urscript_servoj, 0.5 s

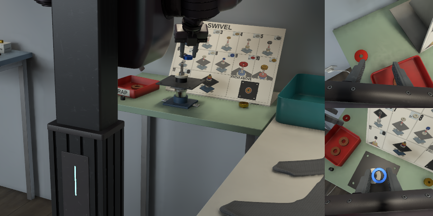R joints 103 36 -104 117 -60 -19 -41, 503 -39 187, 46 24 -85, 48 -88 1, 33. L joints 90 47 -113 77 -36 7 -91, 658 238 76, 42 -31 -85, -59 -81 1, 60. Torso joints 734. Base. Camera -1122 -642 560, 87 37 -32, 40 -92 3
servoj([1.7959, 0.6315, -1.8188, 2.0498, -1.0437, -0.3319, -0.7069]) # right
rq_move(179) # right
servoj([1.5701, 0.8142, -1.9688, 1.3465, -0.6262, 0.1193, -1.5925]) # left
rq_move(117) # left
set_torso([0.734])
set_base([0.000, 0.000, 0.0000])

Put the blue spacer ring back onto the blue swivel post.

servoj([1.7832, 0.6029, -1.8075, 2.0498, -1.0184, -0.3214, -0.7490]) # right
rq_move(200) # right
servoj([1.4814, 0.6258, -1.9833, 0.9420, -0.5791, 0.3068, -1.6747]) # left
set_base([0.000, 0.000, -0.0002])
